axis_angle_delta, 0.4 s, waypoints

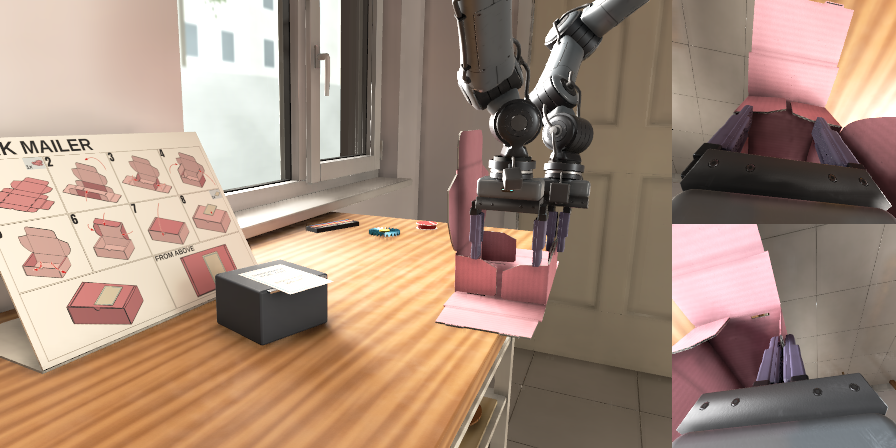R 259 -70 799, 0 17 -98, -100 -4 0, 8. L 309 121 818, 0 0 -100, 100 4 0, 84. Base. Camera 135 974 1034, 49 -85 -20, -87 -50 0

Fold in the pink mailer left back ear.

right position: 0.0 0.0 0.0; rotation: -0.50 0.87 0.00 0.5; gripper: 3.9
left position: 0.1 0.2 -0.9; rotation: 0.10 0.99 0.02 1.0; gripper: 8.5
base: 0.0 0.0 0.0
